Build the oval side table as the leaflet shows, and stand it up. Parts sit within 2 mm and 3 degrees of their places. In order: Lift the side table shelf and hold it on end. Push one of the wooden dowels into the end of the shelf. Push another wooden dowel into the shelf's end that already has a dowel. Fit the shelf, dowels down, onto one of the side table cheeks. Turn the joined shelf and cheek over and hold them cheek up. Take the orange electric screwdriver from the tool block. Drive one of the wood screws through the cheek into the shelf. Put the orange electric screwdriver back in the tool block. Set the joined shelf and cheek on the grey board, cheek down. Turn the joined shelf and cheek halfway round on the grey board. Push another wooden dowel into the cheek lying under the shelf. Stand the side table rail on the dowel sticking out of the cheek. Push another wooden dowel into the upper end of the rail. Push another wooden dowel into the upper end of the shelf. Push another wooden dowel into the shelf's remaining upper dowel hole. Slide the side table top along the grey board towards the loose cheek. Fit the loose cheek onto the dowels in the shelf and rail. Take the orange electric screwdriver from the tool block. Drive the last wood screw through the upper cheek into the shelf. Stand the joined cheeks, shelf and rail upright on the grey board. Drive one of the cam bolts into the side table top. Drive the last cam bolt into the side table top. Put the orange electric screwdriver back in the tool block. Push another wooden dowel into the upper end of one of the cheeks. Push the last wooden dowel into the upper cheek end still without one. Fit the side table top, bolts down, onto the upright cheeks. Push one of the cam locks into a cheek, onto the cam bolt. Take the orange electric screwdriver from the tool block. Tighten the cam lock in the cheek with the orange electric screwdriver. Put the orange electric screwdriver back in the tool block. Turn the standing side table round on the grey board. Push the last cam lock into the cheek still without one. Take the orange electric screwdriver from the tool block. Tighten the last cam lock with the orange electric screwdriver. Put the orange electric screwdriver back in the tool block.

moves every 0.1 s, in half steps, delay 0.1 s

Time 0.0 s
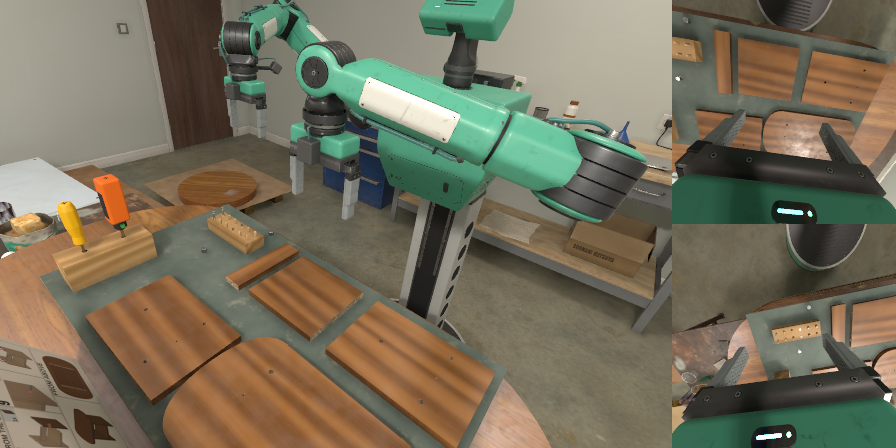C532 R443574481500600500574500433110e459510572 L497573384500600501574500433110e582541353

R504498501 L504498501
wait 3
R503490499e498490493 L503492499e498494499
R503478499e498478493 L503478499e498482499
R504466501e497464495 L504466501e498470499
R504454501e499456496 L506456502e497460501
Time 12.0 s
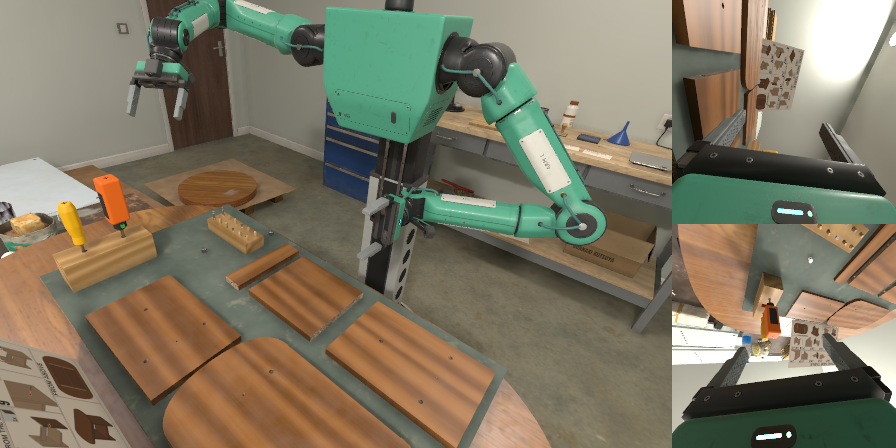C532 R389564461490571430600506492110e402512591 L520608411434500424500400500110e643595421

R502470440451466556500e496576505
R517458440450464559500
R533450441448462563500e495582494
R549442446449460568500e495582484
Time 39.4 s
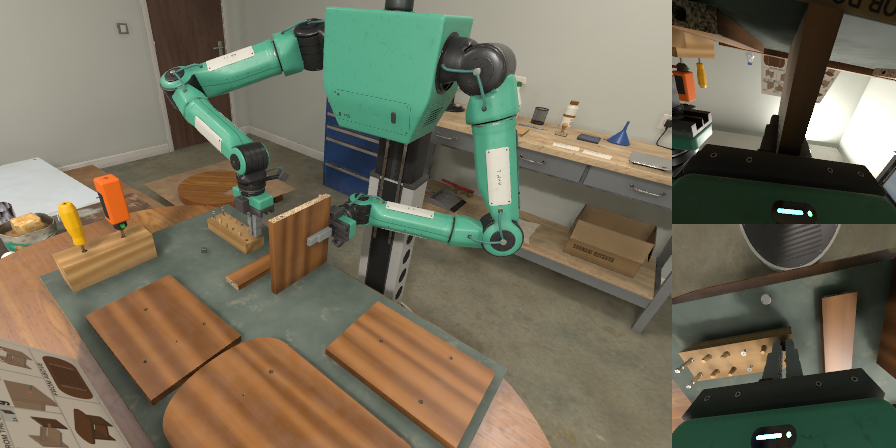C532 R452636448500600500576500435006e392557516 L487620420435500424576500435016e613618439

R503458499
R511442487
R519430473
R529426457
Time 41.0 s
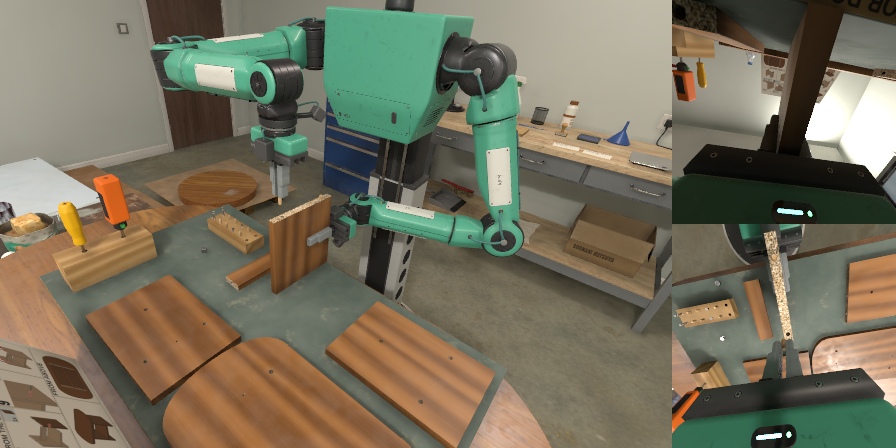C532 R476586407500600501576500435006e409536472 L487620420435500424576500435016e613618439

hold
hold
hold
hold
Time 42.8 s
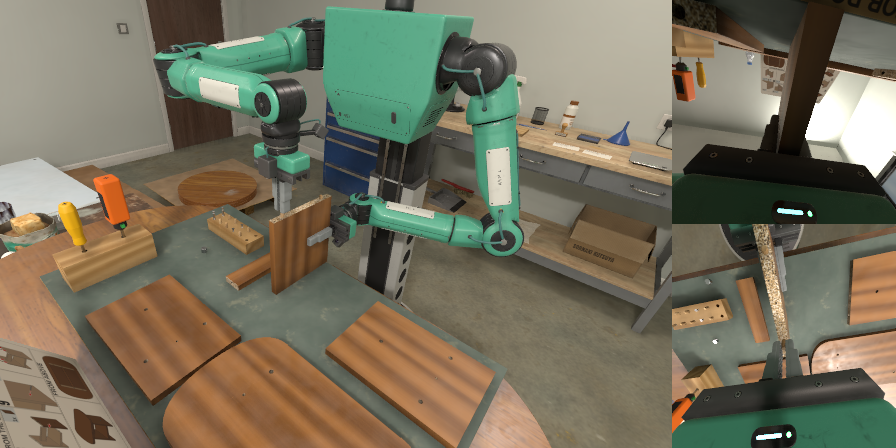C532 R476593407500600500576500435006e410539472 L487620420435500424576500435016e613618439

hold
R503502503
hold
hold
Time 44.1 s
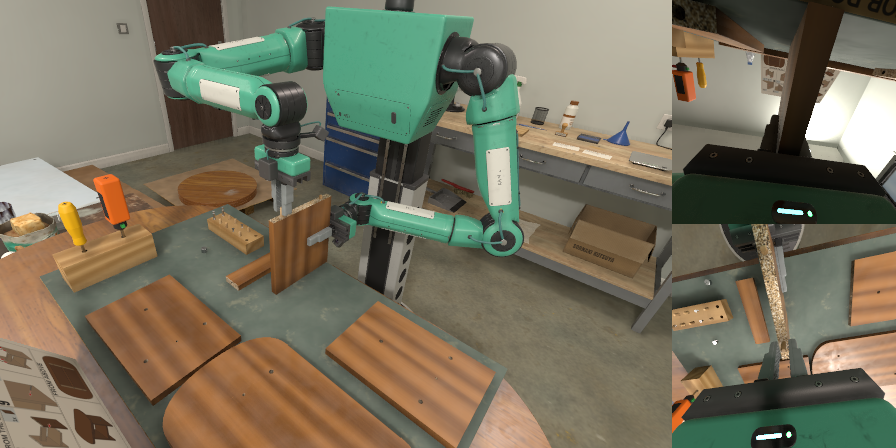C532 R476591407500600500576500435014e410538472 L487620420435500424576500435016e613618439

R501474503
R501484503
hold
hold
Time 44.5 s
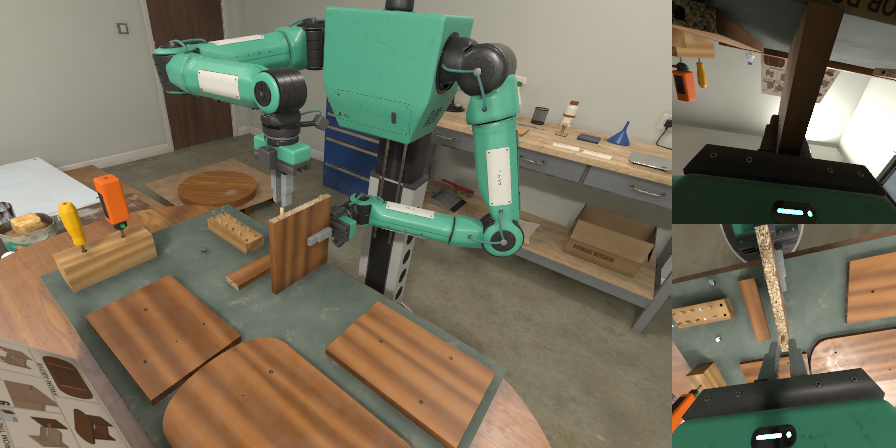C532 R476587407500600500576500435014e410536472 L487620420435500424576500435016e613618439

R501500503500500500486
hold
R501498503
hold
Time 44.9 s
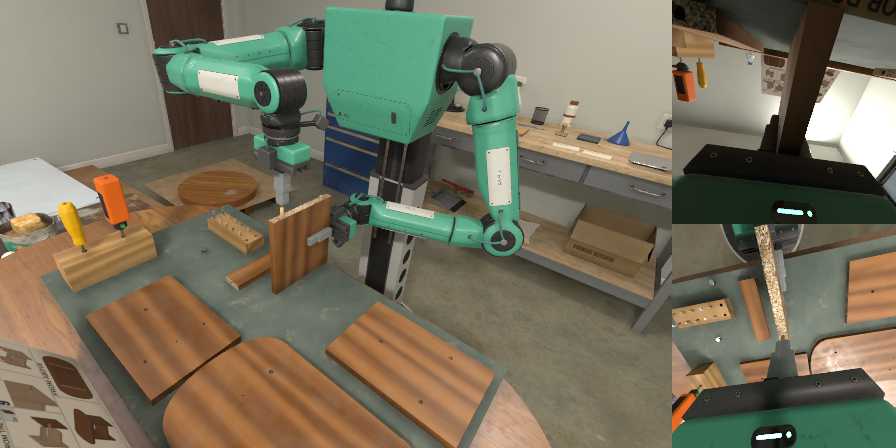C532 R476588407500600500576500435000e410536472 L487620420435500424576500435016e613618439

R501500503
R501508503
R501516503
R499520502
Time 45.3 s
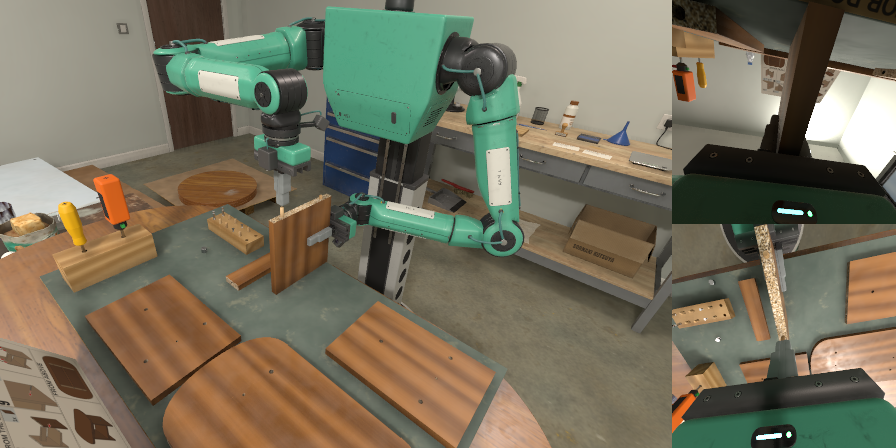C532 R477590407500600500576500435000e410537472 L487620420435500424576500435016e613618439

R499522502
R501526503
R501532503
R501534503
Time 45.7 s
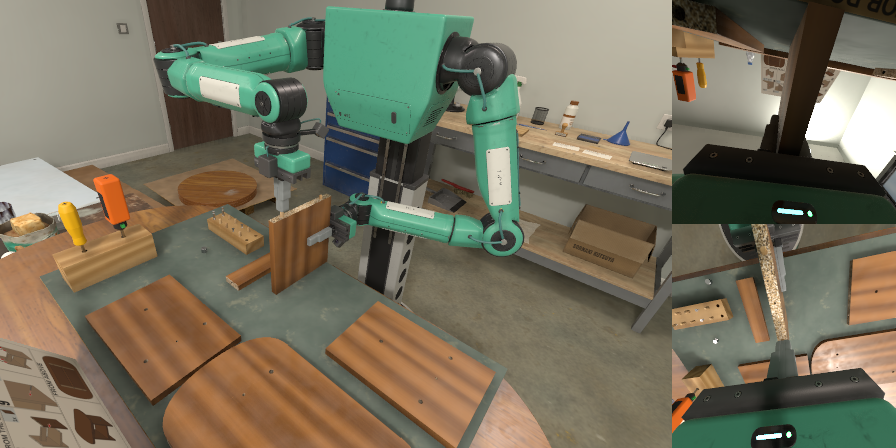C532 R477593407500600500576500435000e410539472 L487620420435500424576500435016e613618439

R499536502
R499532502
hold
hold
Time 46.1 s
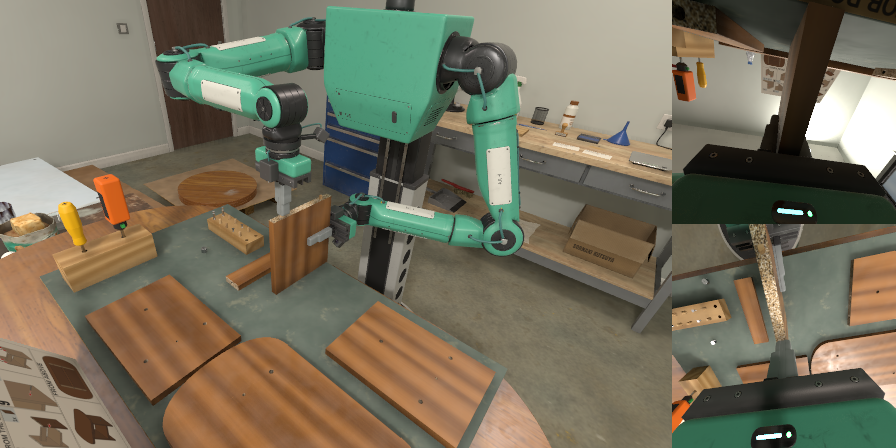C532 R477594406499600499576500435000e411540472 L487620420435500424576499435016e613618439

hold
R498510506
R496488501500504500500
R481468486500520500500
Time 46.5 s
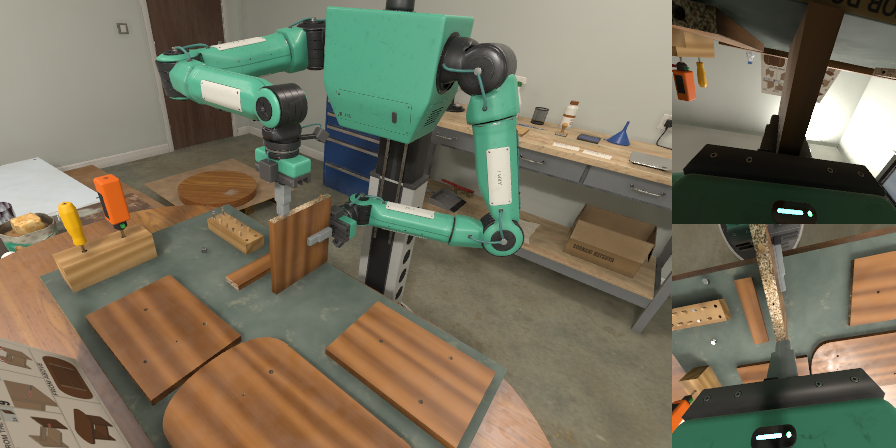C532 R476594406499600500576501435000e410539472 L487620420435500424576499435016e613618439

R464452468500536500500
R446456451500552500500
R435466439498562499500 L500496500
R433472434498566499500 L498478499499500497500
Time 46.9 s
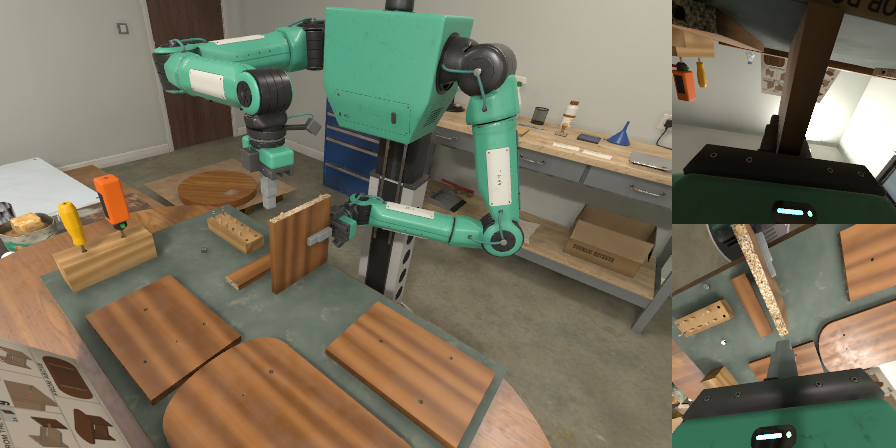C532 R467585398500600500552500414000e410535471 L487619420435500424576500435016e613618439

R430472436499568502500 L495462496494500494500
R432470436499568502500 L484466484481500481500
R432472436497568501500 L472480474469500467500e466500468
R432474436497566501500 L465490470464500461500e462498463
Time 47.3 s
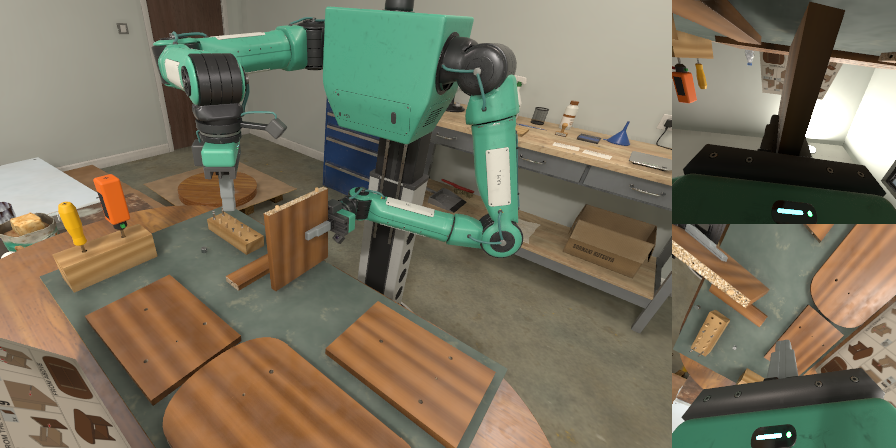C532 R451579383500600500503500400000e414531467 L485614417435500424575485436016e609618436

R431472434499566502500 L464494468463500459500e461496464
R434472437499566502500 L466494468463500459500e463496465
R439474441497562501500 L468496469463500459500e463494465
R452478453497548501500 L468494469463500459500e462492463
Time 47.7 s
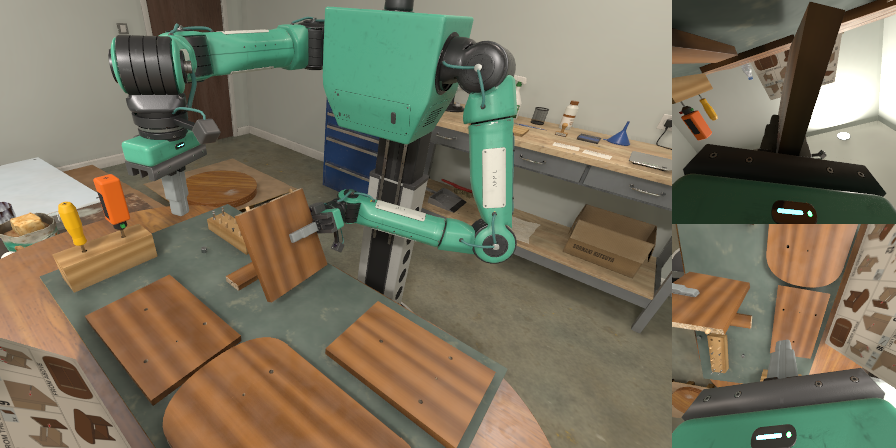C532 R436574368500600501454501411000e422526459 L477613410435500424564445446016e601617428

R467484471499534502500 L466494468463500459500e462490463
R483492486499518502500 L465492470463500459500e462488463
L465492470461500458500e462486463
L465490470461500458500e462484463
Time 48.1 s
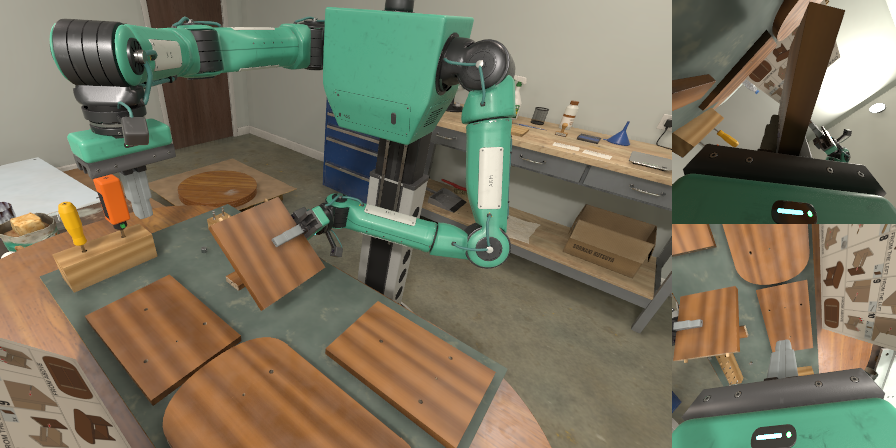C532 R430572362500600501435500424000e427524456 L469612402435500424540415465016e593615420

R501498504 L465490470463500459500e462482463
L466488468463500459500e462480463
L466488468463500459500e462478463
L466488468463500459500e460476462
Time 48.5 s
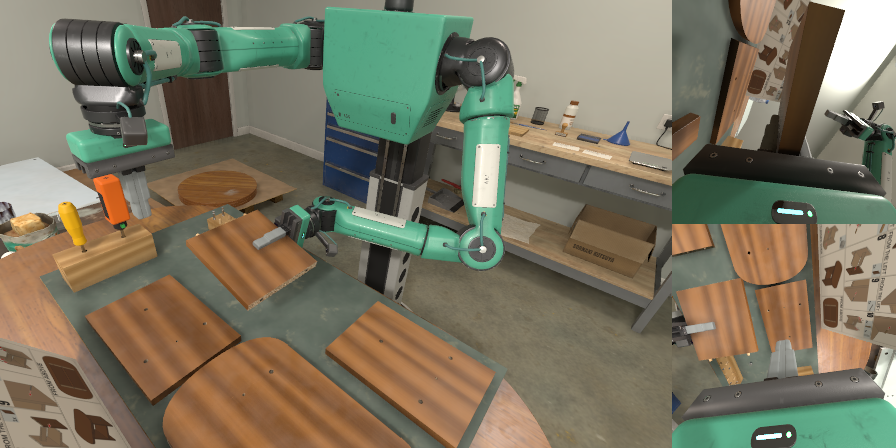C532 R430572362499600500436500424000e427524456 L461611394435500424510401492016e586611412

L465488470463500459500e460474462
L467488471463500459500e461474464
L468488469463498459500e461472464
L466490468463498459500
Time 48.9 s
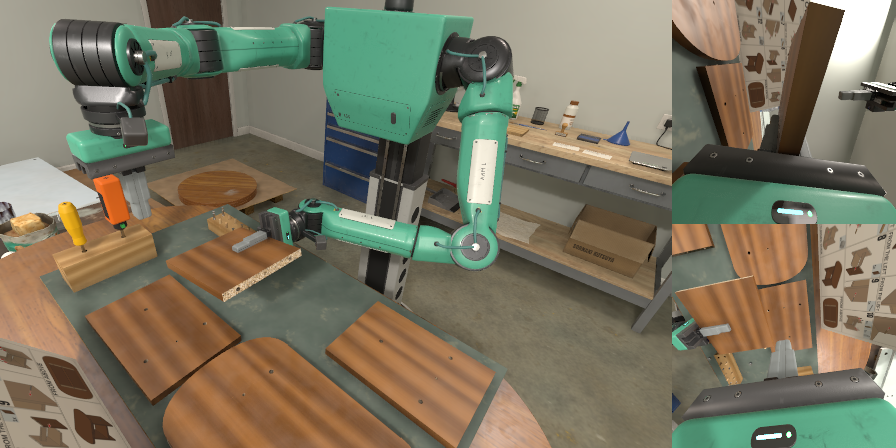C532 R430572362499600500436500423000e427524456 L453609386436500423473406522016e577605404

L466492468463500459500
L466496468463500459500
L465500470463500459500
L465500470463500459500
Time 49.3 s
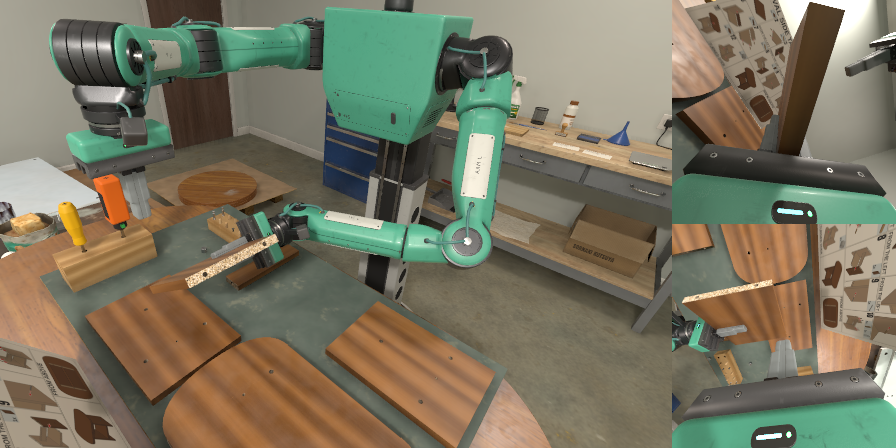C532 R430572362499600500436500423000e426524456 L445608378436500423446429546016e570599398

L468502469463500459500e460464475
L468504469463500459500e460462475
L465504470463500459500
L465504470463500459500
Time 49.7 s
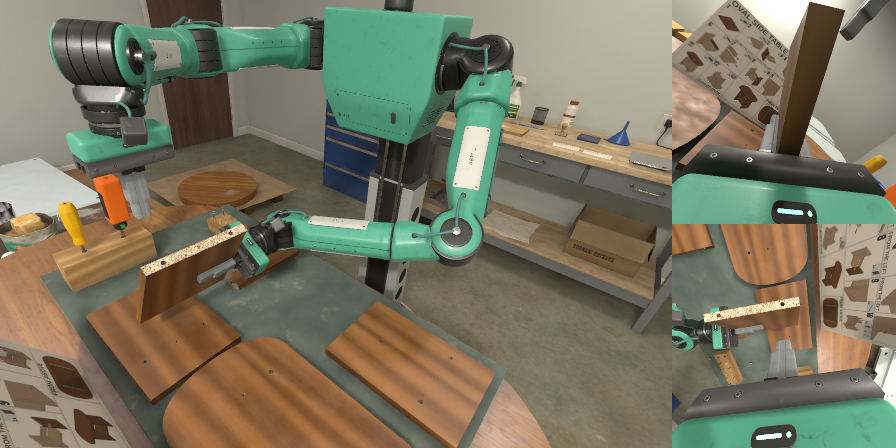C532 R430572362499600500436500423000e426524456 L438610372436499424430461559016e561592393

L469504471464500461500
L476504478472500468500
L482502484480498477500
L492498493489500488500
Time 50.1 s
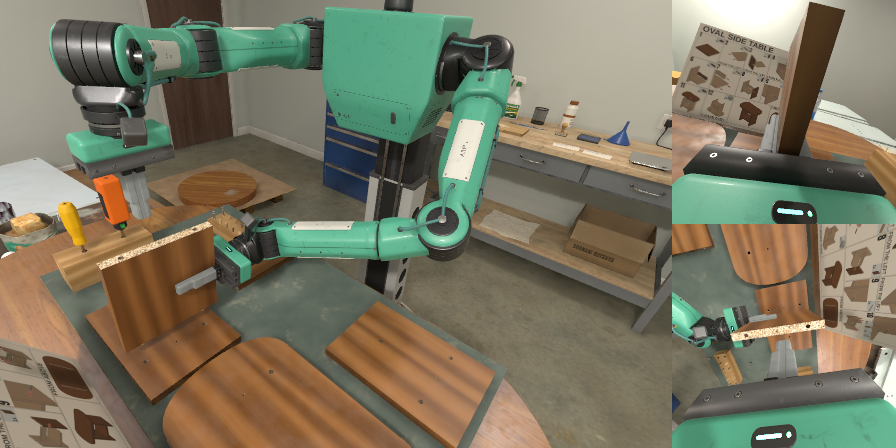C532 R429572362499600500436500423000e426524456 L431612365436500423424496564016e555587392

hold
hold
hold
L502496501
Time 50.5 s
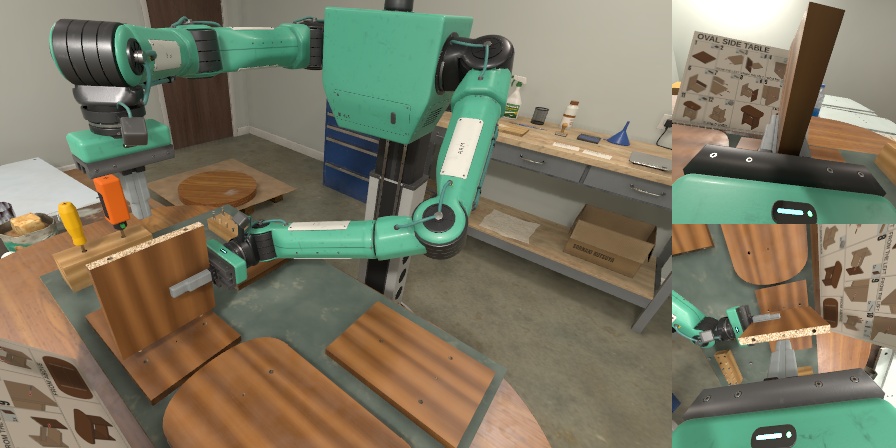C532 R429572362499600500436500423000e426524456 L431612365435500424424500565016e554587391

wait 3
L504494501
hold
L501496503
hold
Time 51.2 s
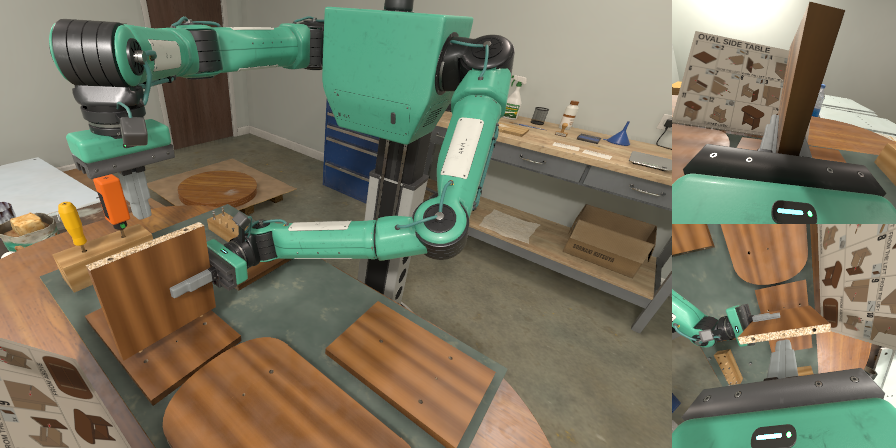C532 R430572362499600500436500423000e426524456 L431611365435500424424500565016e555587391

L502498501
L508502496498498499500
L510506495500496500500
L510506495
L508504496500498500500
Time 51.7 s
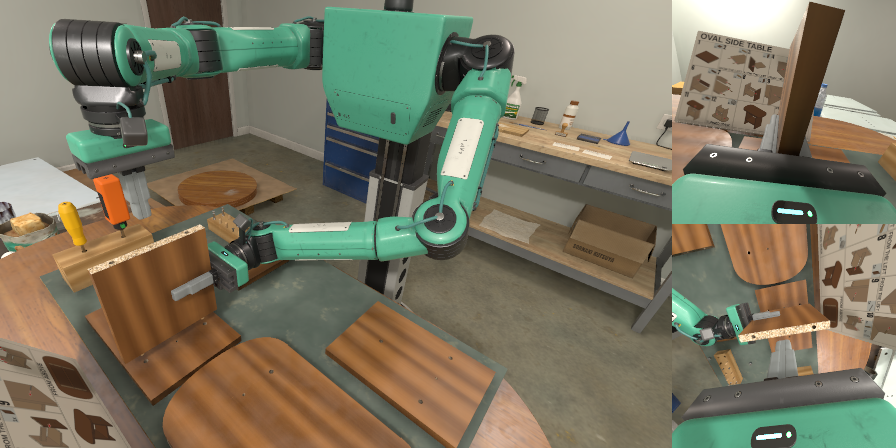C532 R430572362499600500436500423000e426524456 L432613363437500423423500563016e555587391

hold
hold
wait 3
L501494504
hold
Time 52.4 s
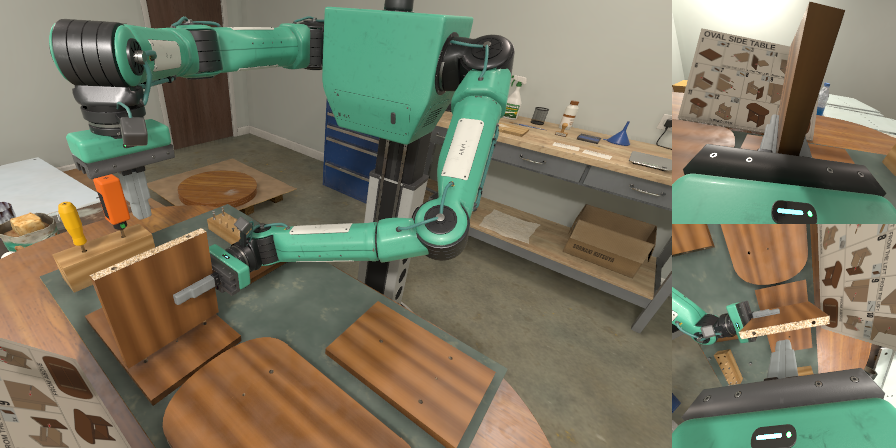C532 R430572362499600500436500423000e426524456 L433614363437501422422500563016e555587391

hold
hold
R504520501 L502496501
R507544498 L503498499500502500500
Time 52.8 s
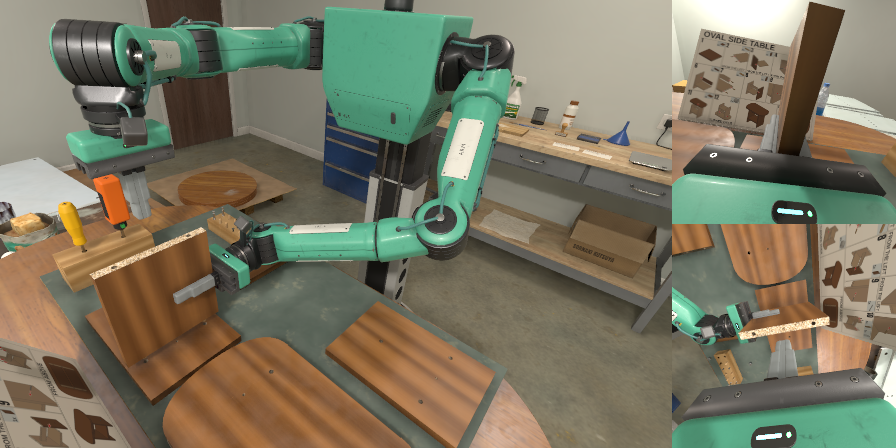C532 R430573362499600500436500423000e427525456 L433613363437501422422500563016e555587391

R507552498 L503502499
R504546499499498497500 L502504501
R504536501 L501506503
R503528503 L501508504
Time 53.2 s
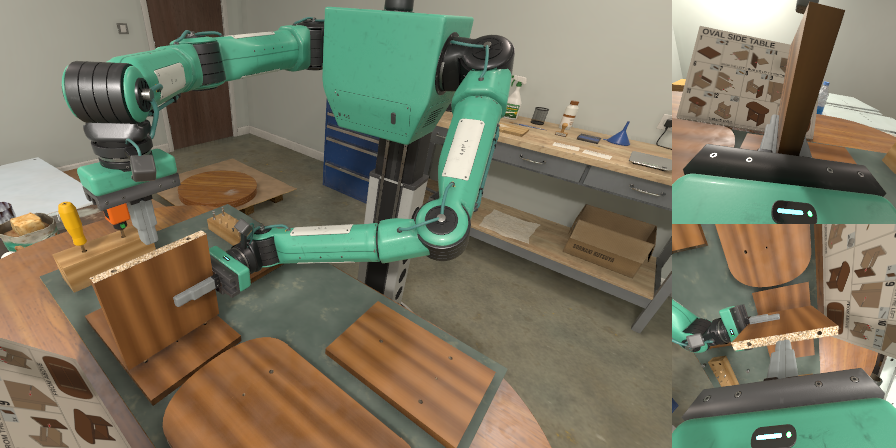C532 R430584361501600500436500423000e427531455 L433615362437501423423500563016e556588392

R503524505
R503522505 L501500503
R503520503 L501500503
R501518503 L501504503
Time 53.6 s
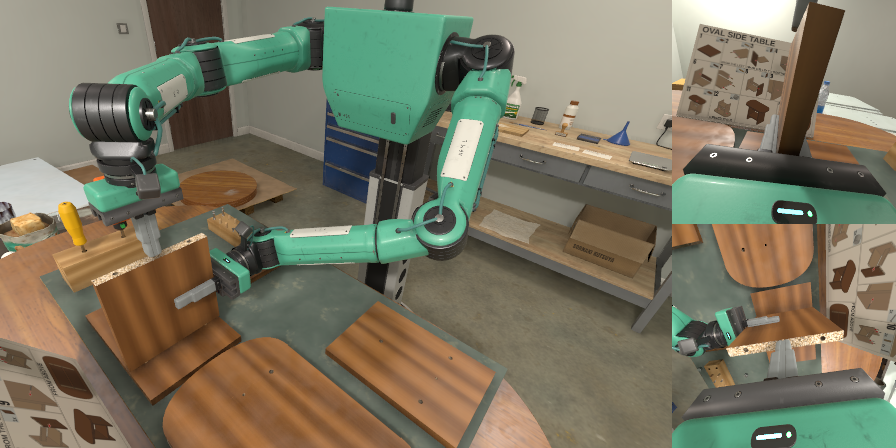C532 R431590361501600500436500423000e428534455 L433616363437501423423500563016e555588392

R501518503 L501508503
R501518503 L502510501
R501522504
R499528504
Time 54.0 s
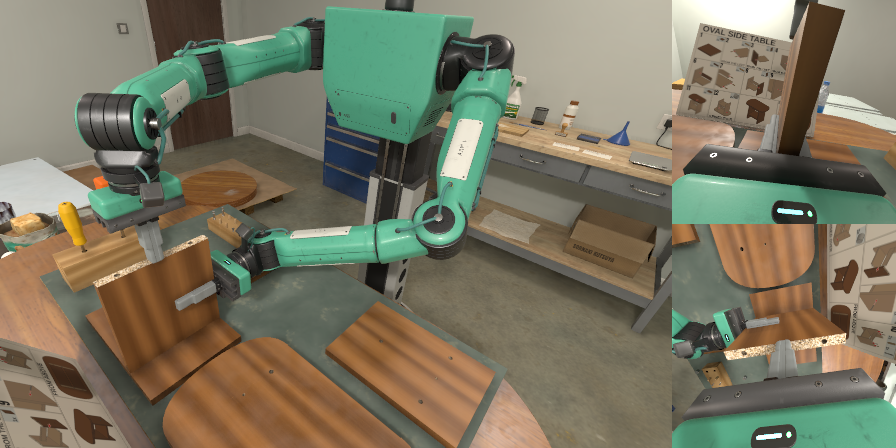C532 R431591361500600499436499423000e428535455 L433617363437501423423500563016e555588393

R499534502
R501538503
R501538504 L501500503
hold
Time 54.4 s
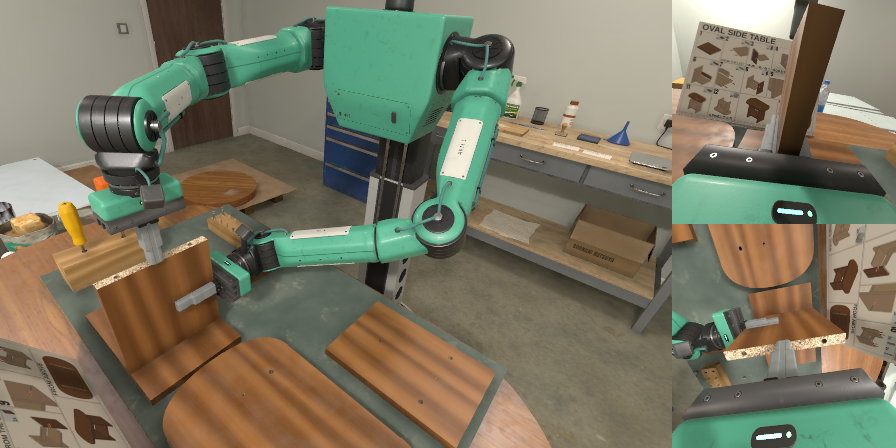C532 R431592361500600499436499423000e429535455 L433618363437501423423500563016e555588393

hold
hold
R501518504
R500496506
R490468518500492500500
